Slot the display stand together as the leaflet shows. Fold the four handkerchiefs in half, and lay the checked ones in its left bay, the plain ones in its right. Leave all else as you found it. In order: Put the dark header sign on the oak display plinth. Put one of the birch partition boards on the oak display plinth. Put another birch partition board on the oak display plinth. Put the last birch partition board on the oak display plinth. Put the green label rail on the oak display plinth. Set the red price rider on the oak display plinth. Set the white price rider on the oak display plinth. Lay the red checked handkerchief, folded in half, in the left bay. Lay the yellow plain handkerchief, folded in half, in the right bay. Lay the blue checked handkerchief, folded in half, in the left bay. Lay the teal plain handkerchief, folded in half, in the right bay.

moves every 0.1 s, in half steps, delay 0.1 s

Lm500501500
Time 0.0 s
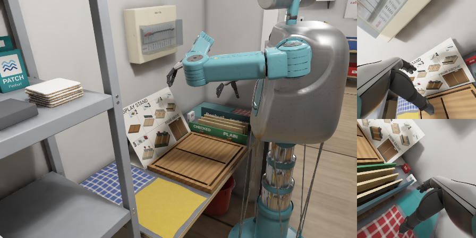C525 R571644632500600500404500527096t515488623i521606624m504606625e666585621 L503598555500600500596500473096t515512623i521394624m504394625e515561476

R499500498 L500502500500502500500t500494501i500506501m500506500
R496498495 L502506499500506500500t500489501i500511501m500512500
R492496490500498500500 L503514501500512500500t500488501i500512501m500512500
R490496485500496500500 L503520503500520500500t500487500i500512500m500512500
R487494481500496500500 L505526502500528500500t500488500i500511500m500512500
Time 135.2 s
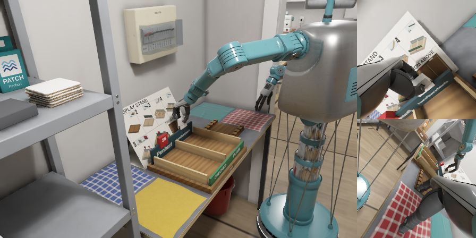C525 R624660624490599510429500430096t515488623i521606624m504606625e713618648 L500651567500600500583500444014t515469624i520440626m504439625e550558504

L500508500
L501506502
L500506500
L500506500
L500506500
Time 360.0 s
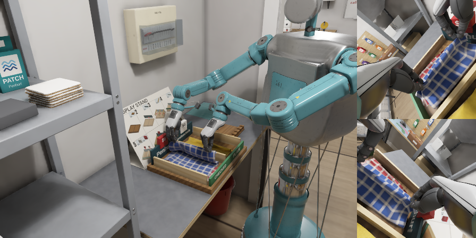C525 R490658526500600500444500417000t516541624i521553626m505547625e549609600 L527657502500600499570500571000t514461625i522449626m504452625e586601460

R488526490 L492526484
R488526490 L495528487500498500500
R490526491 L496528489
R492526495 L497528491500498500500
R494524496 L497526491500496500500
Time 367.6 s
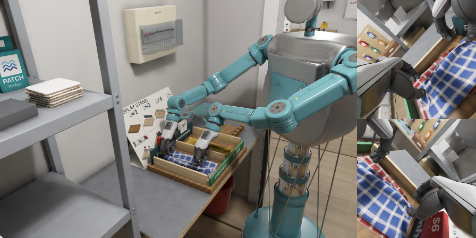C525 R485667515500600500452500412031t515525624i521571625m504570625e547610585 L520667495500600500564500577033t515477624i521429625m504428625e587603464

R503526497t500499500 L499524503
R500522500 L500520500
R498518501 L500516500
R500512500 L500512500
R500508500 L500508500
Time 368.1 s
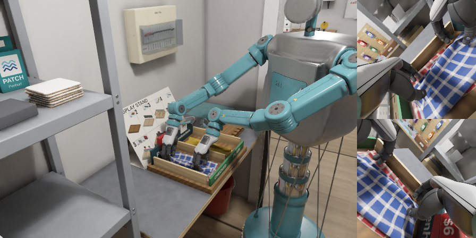C525 R486673515500600500453500412031t515524624i521570625m504570625e548611583 L520673495500600500564500577035t515478624i521428625m504428625e588605466

R500504500
L500502500
hold
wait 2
Rt500504500i500496500m500495500 Lt500495500i500504500m500505500
hold
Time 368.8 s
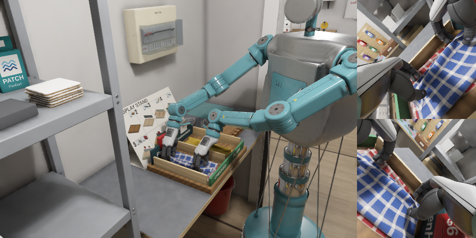C525 R486673515500600500453500412031t515524624i521570625m504569625e548611583 L520673495500600500564500577035t515478624i521428625m504428625e588605467

Rt500504500i500496500m500495500 Lm500505500
Rt500504500i500496500m500495500 Lt500496500i500504500m500505500
Ri500496500m500495500 Lm500505500
Rt500504500i500496500m500495500 Lt500497500i500504500m500505500
Rt500504500i500496500m500495500 Lt500496500i500504500m500505500
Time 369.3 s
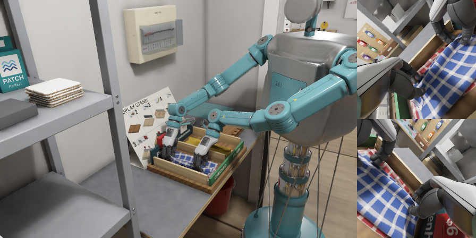C525 R486673515500600500453500412017t515530624i521563625m504561625e548611583 L520673495500600500564500577021t515471624i521435625m504437625e588605467

Ri500496500m500495500 Li500504500m500505500
Rt500504500i500496500m500495500 Lt500496500i500504500m500505500
Rt500504500i500496500m500494500 Lt500496500i500504500m500505500
Rt500504500i500496500m500494500 Lt500496500i500504500m500505500
Rt500504500i500495500m500494499 Lt500496500i500504500m500505500
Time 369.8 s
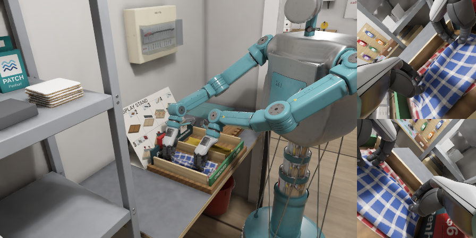C525 R486673515500600500453500412005t516536624i521557625m504553626e548611583 L520673495500600500564500577008t516466624i521441625m504444625e588605467

Rt499504500i500495500m500494499 Lt500496500i500504500m500505500
Rt499504500i500495500 Lt500496500i500504500m500505500
Rt499505500i500494500m500497500 Lt499496500i500505500m500505500
Rt500507500i500494499 Lt499496500i500505500
Rt500505499i499496499m500497499 Lt500495500i500505500
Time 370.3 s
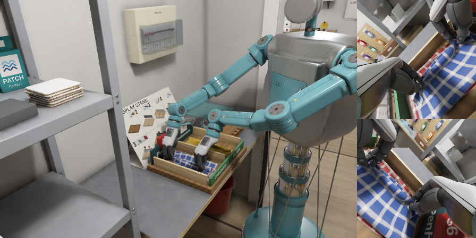C525 R486673515500600500453500412000t515537626i522552626m504549626e548611583 L520673495500600500564500577000t515461625i521447626m504451626e588605467

Rt500510497i499494498m500495498 Lt500494500i500506499
Rt500511496i499493497 Lt500493499
Lt500494498m500503498
Lt500490496i499507497m500504498
Rm501497498 Lt500489496i499508497
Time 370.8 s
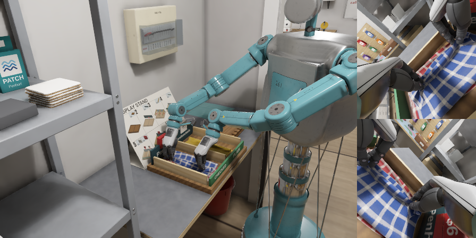C525 R486673515500600500453500412000t516539625i522551626m503547626e548611583 L520673495500600500564500577000t515461626i522449626m504452626e588605467

hold
hold
L500502500
L500504500
R500502500
L500502500
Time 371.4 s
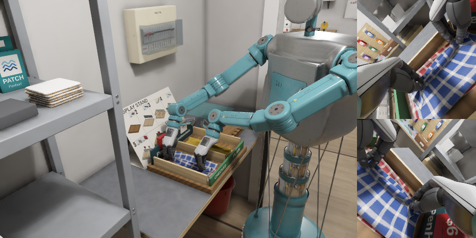C525 R486673515500600500453500412000t516539625i522552626m504548626e548611583 L520674495500600500564500577000t515461625i522449626m503453626e588605467

L500502500
hold
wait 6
R500498500 L500498500
R500496500 L500496500
R500494500 L500494500
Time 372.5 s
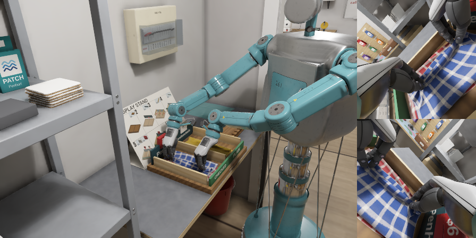C525 R486673515500600500453500412000t516539625i522552626m504548626e548611583 L520674495500600500564500577000t515461625i522449626m503453626e588605467

R500492500 L500494500
R500490500 L500492500
R501490502 L501488502
R501488502 L503486501
R501484502 L503484501e493488494
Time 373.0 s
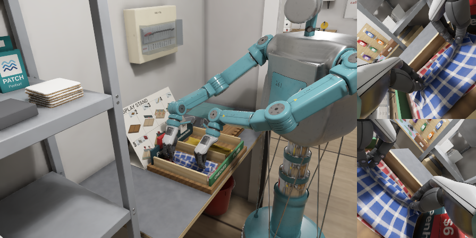C525 R486671515500600500453500412000t516539625i522552626m504548626e548611584 L520671496500600500564500577000t515461625i522449626m503453626e588605466

R501482502 L501482502
R501480502 L501480502
R503478501 L501480504
R501478502 L501478502
R501480504 L501478502
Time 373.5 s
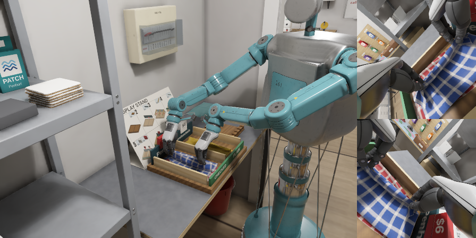C525 R486666515500600500453500412000t516539625i522552626m504548626e547609587 L520666496500600500564500577000t515461625i522449626m503453626e586602464

R501482502 L501482502
R501490502 L501490502
R500496500 L500496500
hold
hold
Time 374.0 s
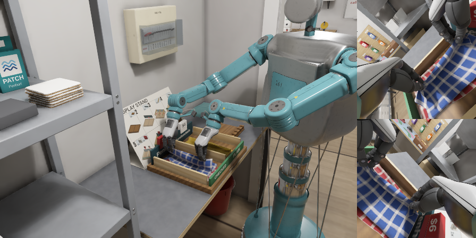C525 R486663516500600500453500412000t516539625i522552626m504548626e547609588 L520663496500600500564500577000t515461625i522449626m503453626e586601463

R503496501 L502498499
R503490503 L503492501
R503484509499502498500 L506482504500502500500
R507476512499504498500 L507474508
R509470514500504500500 L509468507500502500500
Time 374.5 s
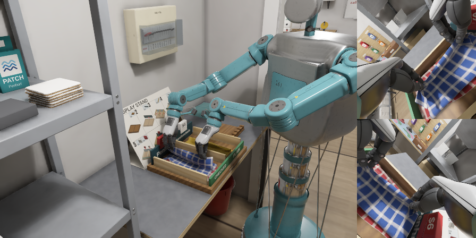C525 R488659517501600500452500412000t516539625i522552626m504548626e547609591 L521660497500600500565500576000t515461625i522449626m503453626e586600462

R507464514 L509464507500504500500
R507462512500502500500 L508460505
R505460509500504500500 L508460504499504498500
R502460506500504500500 L506460500e493478486
R502460506 L504460499500502500500e491476486
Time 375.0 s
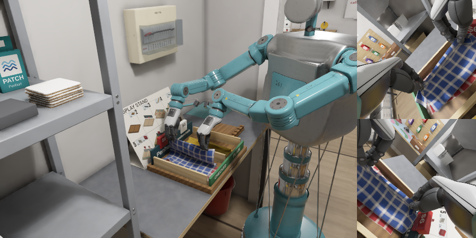C525 R489649520500600500449500414000t516539625i522552626m504548626e546607596 L523649498500600500567500574000t516461625i522449626m503453626e584596459

R501460504500502500500 L504460499500502500500e490470485
R501458502500504500500 L504460499499504498500e490464485
R499458503 L503460497e493468486
R499458503500504500500 L503460497500502500500e495476487
R498460501 L502460495500502500500
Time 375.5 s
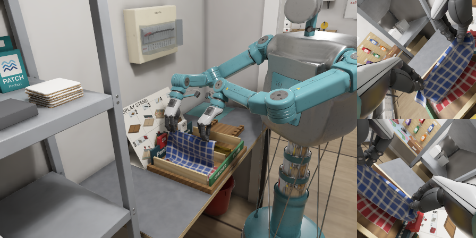C525 R490638520500600499447500415000t516539625i522552626m504548626e544603598 L524638498500600500569500572000t516461625i522449626m503453626e582588455

R495460498500502500500 L500460494501504497500
R493460492500502500500 L496462489
R492460490500504500500 L494464485500502500500
R490460491e485474488 L495464487500502500500
R493460492 L498464488
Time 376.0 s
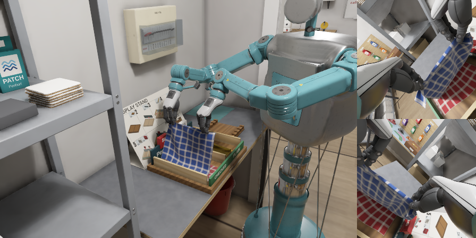C525 R489627518500600499445499417000t516539625i522552626m504548626e541599596 L523628496500600500571500571000t516461625i522448626m503453626e581583452

R495460498 L500464494e497468491
R498460501 L502464499e495458491
R503462507 L506464504e494454496
R507470514 L510470509499502498500e494458500
R513482523 L516484520e494464507
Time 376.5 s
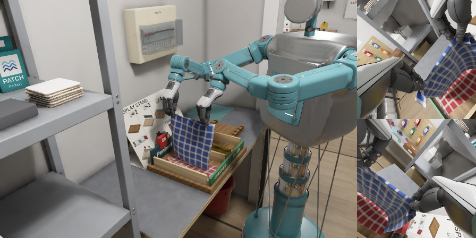C525 R490618519500600499445499417000t516539625i522552626m504548626e540594596 L524618496500600500571500570000t516461625i522448626m503453626e580573451

R518494532 L522498530500502500500e494472513
R520502535 L526502535e495474515
R522504537 L526504535500502500500e494476519
R521504535 L525506533e494486519
R520504535 L525506533499502498500
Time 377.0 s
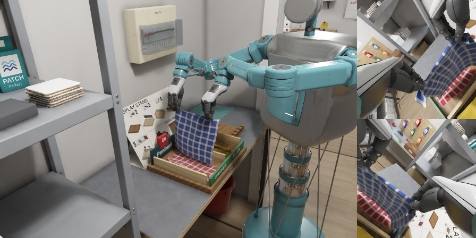C525 R496617527500600499445499417000t516539625i522552626m504548626e542596606 L530618505500600500572500569000t516461625i522448626m503453626e578567455

R519508534 L522508530499502498500
R518508532 L522508530500504500500
R514510527 L521510526
R511510524 L517510522
R509512518 L512512515
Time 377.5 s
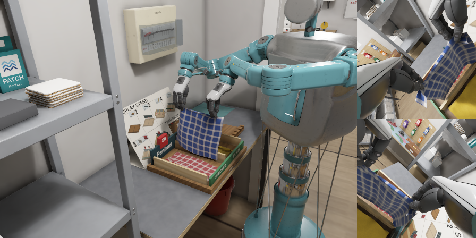C525 R501619535500600499445499417000t516539625i522552626m504548626e546597614 L535620512500600500574500568000t516461625i523448626m503453626e577568460

R504512511 L508514510
R501510508 L507512506
L504508505
R497502503
hold
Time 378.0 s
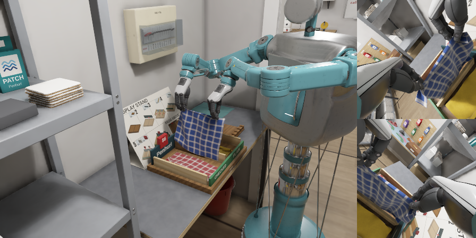C525 R502621536500600499445499417000t516539625i522552626m504548626e548598616 L536622513500600500574500568000t516461625i523448626m503453626e577569461

hold
hold
hold
hold
hold
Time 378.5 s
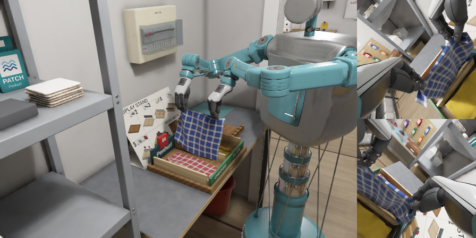C525 R502621536500600499445499417000t516539625i522552626m504548626e548598616 L536622513500600500574500568000t516461625i523448626m503453626e577569461

hold
hold
hold
hold
R496502501502502499500 L499504498
R495506498 L499506496
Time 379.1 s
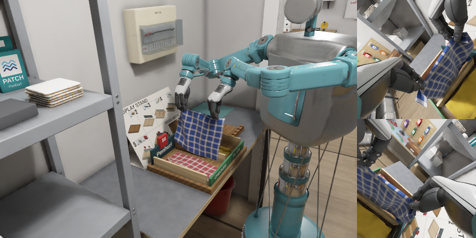C525 R502621536500600500444500417000t516539625i522552626m504548626e547598616 L536622513500600500574500568000t516461625i523448626m503453626e577570461

R493510494 L496510495
R490514491501500502500 L495514491
R489518489 L491518488
R488520485 L490520485
R487520483 L489520483
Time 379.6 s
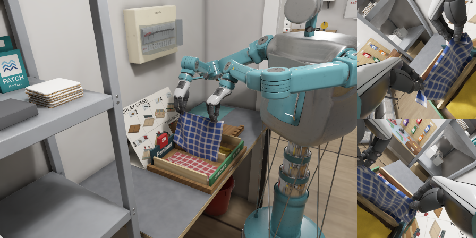C525 R500625533500600500444500417000t516539625i522552626m504548626e547599613 L534625511500600500574500568000t516461625i522448626m503453626e578571459

R485518482 L489518483
R485518482 L489518483
R486518484 L489518483
R487520483 L489520483
R487520483 L489520483
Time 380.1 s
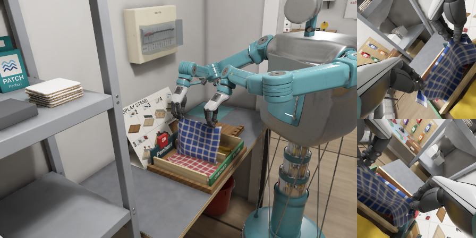C525 R497630529500600500444500417000t516539625i522552626m504548626e546601608 L531630506500600500574500568000t516461625i522448626m503453626e578573456

R486520484 L489520483
R486518484 L489520483
R487518483 L489518483500498500500
R488518485 L490516485
R489514489 L493514488
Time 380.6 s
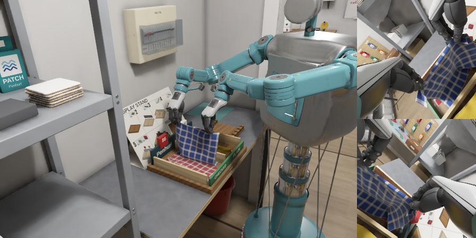C525 R494634525500600500444500417000t516539625i522552626m504548626e545603603 L528634502500600500573500568000t516461625i522448626m503453626e579576454

R491510493 L495512491
R494508496 L496510495
R495506498 L499508496
hold
hold
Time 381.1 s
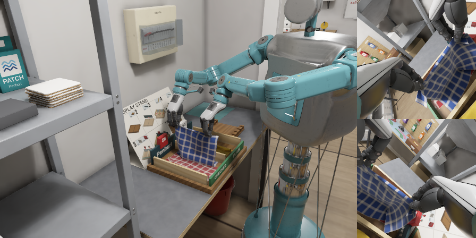C525 R493636523500600500444500417000t516539625i522552626m504548626e545603602 L527636500500600500573500568000t516461625i522448626m503453626e579576454

R498502501
hold
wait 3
R499500503500498500500 L501500502
R500496504500496500500 L501498504
R502490506500492500500 L502494506
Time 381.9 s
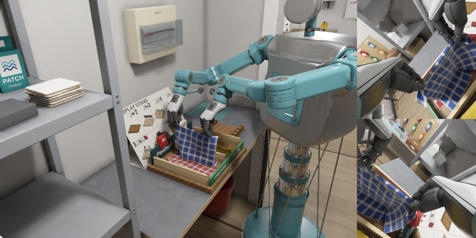C525 R493636523500600500445500417000t516539625i522552626m504548626e545603602 L527636501500600500573500568000t516461625i522448626m503453626e579576454

R503484507500488500500 L505490507
R503480509500484500500 L506486511
R505478509500482500500 L507484512
R506476511500480500500 L507484512501502497500
R506476511502480499500 L504484511
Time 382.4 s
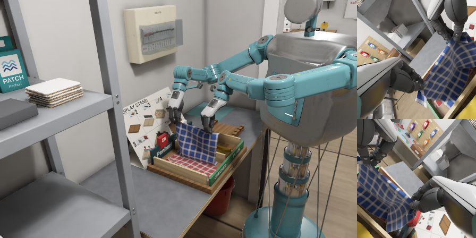C525 R495631525500600500456500410000t516539625i522552626m504548626e544600604 L528632503500600500573500568000t516461625i522448626m503453626e579575455

R506478511502482499500 L504482511500502500500
R506478511500482500500 L506482511
R506478511500480500500 L506484511
R503480509500482500500 L506486511500502500500
R503484507500486500500 L505490509
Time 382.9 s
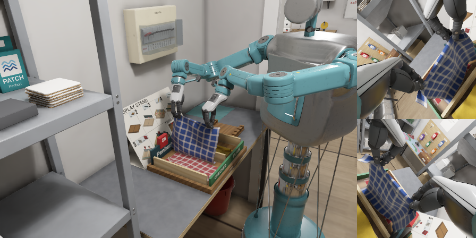C525 R497625528500600501473500404000t516539625i522552626m504548626e543597605 L530628506500600500574500567000t516461625i522448626m503453626e578573456

R503488507499490498500 L504492505
R502492506499494498500 L501494504
R501496504500496500500 L501496502
R499498503
hold
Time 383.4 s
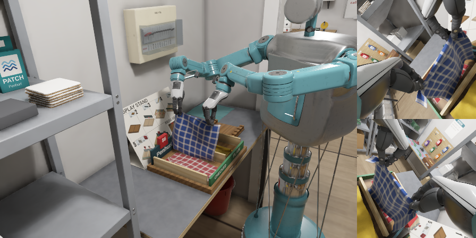C525 R497622529500600500480500402000t516539625i522552626m504548626e542596605 L530626507500600500575500567000t516461625i522448626m503453626e578572457

hold
R500500500
L502500499
hold
hold
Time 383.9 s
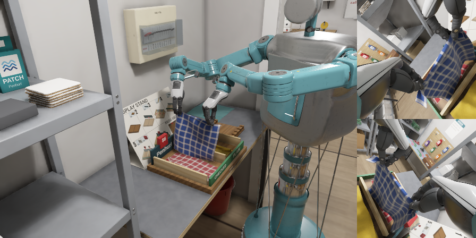C525 R497622529500600500480500402000t516539625i522552626m504548626e542596605 L531626507500600500575500567000t516461625i522448626m503453626e578572457

hold
hold
hold
hold
hold
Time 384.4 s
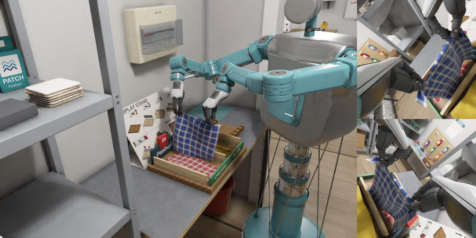C525 R497622529500600500480500402000t516539625i522552626m504548626e542596605 L531626507500600500575500567000t516461625i522448626m503453626e578572457

hold
hold
hold
R497502499 L499502498
R496504495 L498502494
R495508491 L497504491
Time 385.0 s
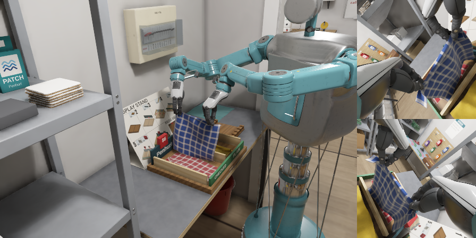C525 R497623529500600500480500402000t516539625i522552626m504548626e542596605 L530626507500600500575500567000t516461625i522448626m503453626e578572457

R493510488 L493506488498502501500
R492514484 L492508484
R492516484 L491510482
R490516485 L491512482
R489516483 L491512482
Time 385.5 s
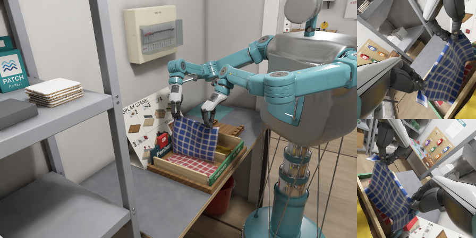C525 R495626525500600500480500402000t516539625i522552626m504548626e542597601 L528628503500600499575500566000t516461625i522448626m503453626e579573454

R490516485 L492512484
R492516484 L490512485
R490518485 L490512485
R490518485 L492512484
R491518486 L492512484
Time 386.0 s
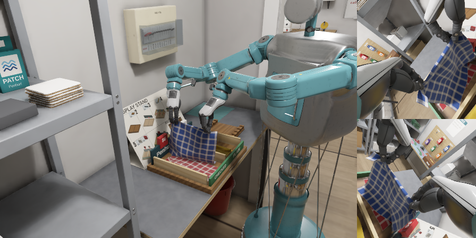C525 R492631520500600500480500402000t516539625i522552626m504548626e541598596 L526632499500600499575500566000t516461625i522448626m503453626e580575452

R491518486 L491514486
R491520486 L491516486
R491520488 L491516486
R492518490500502500500 L493516488
R494518489500504500500 L494514489
